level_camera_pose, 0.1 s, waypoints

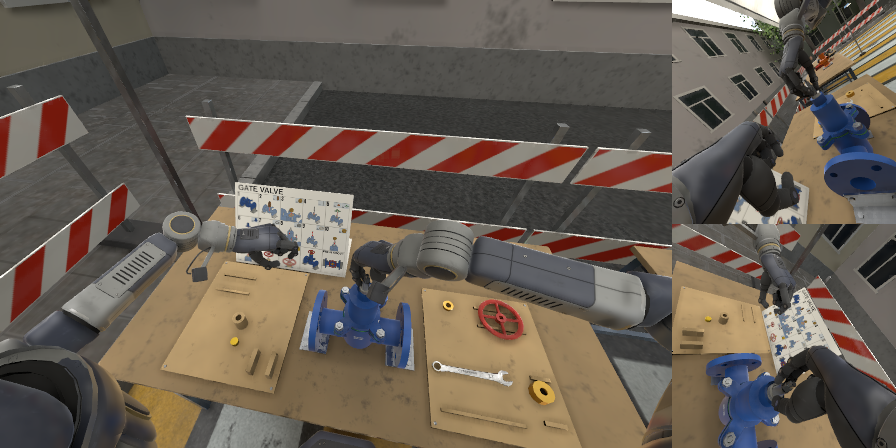R 68 486 306, 0 100 0, -64 0 77, 14, tips 15 32 125, 24 61 125, 6 61 126, -10 40 66, -21 39 60. L -124 518 390, 44 89 9, -87 45 -18, 13, tips 18 -27 107, 17 -67 107, 6 -43 74, -10 -40 66, -22 -39 59. Base. Camera 1515, 0 70 71, 100 0 0
R517622327500600500436500577014t500500500i500500500m500500500r500500500l500500500 L469629348544589509413545482013t500500500i500500500m500500500r500500500l500500500 B500500500

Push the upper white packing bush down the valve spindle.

R517622327499600499436500577014i499500500l501500500 L469629348544589509413545481014i499499501m500500499l501500499
